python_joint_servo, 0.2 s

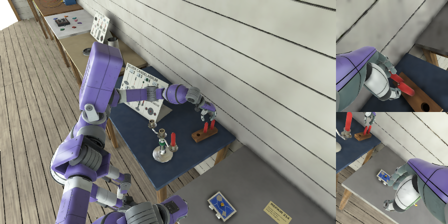R joints 143 94 -84 102 110 -90 -20, 380 -421 333, 1 -1 -100, 82 57 0, 35, tips 14 22 124, 24 72 125, 6 72 125, -10 40 66. L joints 90 29 -50 81 38 -84 41, 660 174 155, 0 1 -100, -99 -10 0, 35, tips 15 -22 124, 24 -72 125, 6 -72 125, -10 -40 66. Torso joints 449. Base. Camera 352 -650 1035, 6 72 -70, 100 -9 -1
right.servo_j([2.493, 1.634, -1.459, 1.785, 1.926, -1.571, -0.348])
right.gripper.move(0.035)
right.move_thumb(0.014, 0.022, 0.124)
right.move_index(0.024, 0.072, 0.125)
right.move_middle(0.006, 0.072, 0.125)
right.move_ring(-0.010, 0.040, 0.066)
left.servo_j([1.570, 0.513, -0.874, 1.406, 0.660, -1.467, 0.709])
left.gripper.move(0.035)
left.move_thumb(0.015, -0.022, 0.124)
left.move_index(0.024, -0.072, 0.125)
left.move_middle(0.006, -0.072, 0.125)
left.move_ring(-0.010, -0.040, 0.066)
torso.move(0.449)
base.move(0.000, 0.000, 0.000)

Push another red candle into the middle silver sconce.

right.move_thumb(0.015, 0.022, 0.124)
right.move_ring(-0.010, 0.041, 0.065)
left.servo_j([1.550, 0.514, -0.877, 1.404, 0.649, -1.447, 0.713])
left.move_thumb(0.015, -0.022, 0.125)
left.move_ring(-0.010, -0.041, 0.066)
